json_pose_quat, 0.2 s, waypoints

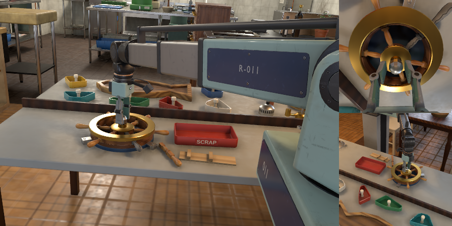R 500 -634 76, 0 0 -100, 23 97 0, 41. Base. Camera 288 393 500, 5 -93 -36, -100 -7 7
{"arm": {"position": [0.500, -0.634, 0.076], "rotation": [0.001, -0.116, -0.993, 0.000], "gripper": 0.041}, "base": [0.000, 0.000, 0.000]}

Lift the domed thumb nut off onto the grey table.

{"arm": {"position": [0.501, -0.634, 0.076], "rotation": [0.001, -0.125, -0.992, 0.001]}, "base": [-0.001, 0.000, 0.000]}
